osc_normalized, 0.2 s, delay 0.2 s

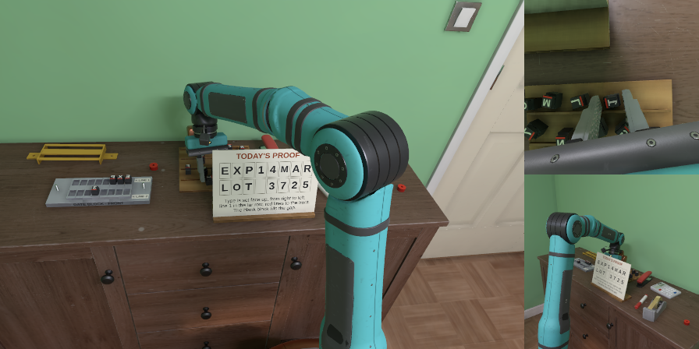R 568 339 35, -34 -11 -93, -30 95 0, 31. Camera -249 284 745, 76 -9 -64, -4 -99 9

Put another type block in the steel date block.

[0.001, -0.003, -0.002, 0.000, 0.000, 0.000, 1.00]
